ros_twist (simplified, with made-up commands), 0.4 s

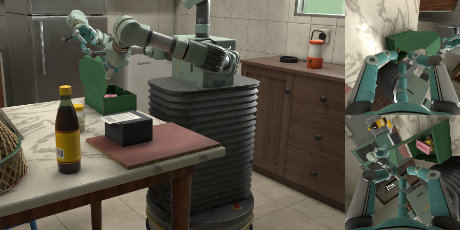R 497 -187 243, 6 91 -41, -83 -18 -53, 24, tips 0 -20 146, 18 10 146, -17 10 146. L 551 209 199, -2 -77 -64, 52 -56 65, 26, tips 0 21 147, 18 -10 147, -18 -10 147. Base. Camera 1073 1586 453, -48 -84 -27, -87 49 2

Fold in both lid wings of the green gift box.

right_twist: {linear: {x: 0.067, y: -0.014, z: -0.074}, angular: {x: -0.36, y: -0.42, z: 0.39}}
right_gripper: {position: 0.027}
right_thumb: {thumb_x: 0.000, thumb_y: -0.002, thumb_z: 0.003}
right_index: {index_x: 0.003, index_y: 0.003, index_z: 0.003}
right_middle: {middle_x: -0.003, middle_y: 0.003, middle_z: 0.003}
left_twist: {linear: {x: 0.000, y: 0.000, z: 0.000}, angular: {x: 0.00, y: 0.00, z: 0.00}}
left_gripper: {position: 0.026}
left_thumb: {thumb_x: 0.000, thumb_y: 0.000, thumb_z: 0.000}
left_index: {index_x: 0.000, index_y: 0.000, index_z: 0.000}
left_middle: {middle_x: 0.000, middle_y: 0.000, middle_z: 0.000}
cmd_vel: {linear: {x: 0.000, y: 0.000}, angular: {z: 0.000}}
